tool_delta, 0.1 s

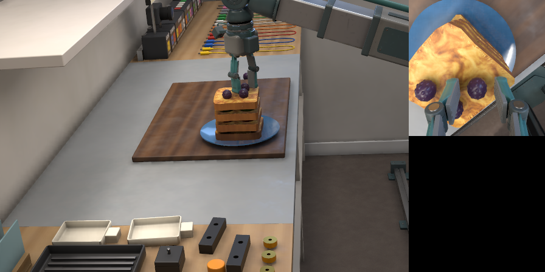R 47 547 1596, 0 100 0, 79 0 62, 40. Base. Camera 1538, -4 39 92, 100 10 0

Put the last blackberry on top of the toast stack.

R502501487 B500500500
